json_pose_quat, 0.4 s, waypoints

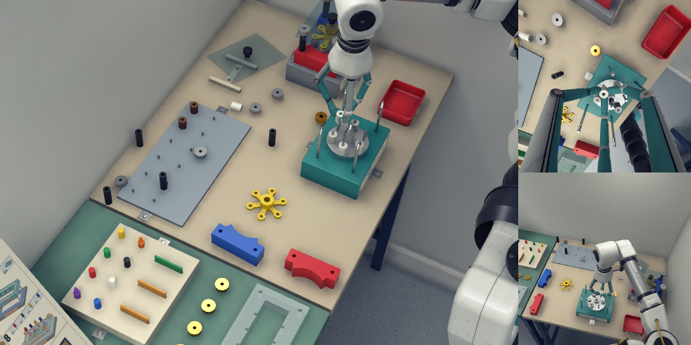R 465 -315 110, -1 0 -100, -100 -6 1, 11, tips 0 -14 199, 10 6 199, -10 5 199. Base. Camera 48 793 1439, 29 -53 -80, -85 -52 4
{"arm": {"position": [0.465, -0.315, 0.110], "rotation": [0.003, 0.729, -0.685, -0.001], "gripper": 0.011, "thumb": [0.000, -0.014, 0.199], "index": [0.010, 0.006, 0.199], "middle": [-0.010, 0.005, 0.199]}, "base": [0.000, 0.000, 0.000]}

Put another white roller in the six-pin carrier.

{"arm": {"position": [0.465, -0.315, 0.105], "rotation": [0.003, 0.729, -0.684, -0.001], "gripper": 0.000, "thumb": [0.000, -0.002, 0.195], "index": [-0.004, -0.005, 0.193], "middle": [0.004, -0.006, 0.193]}}
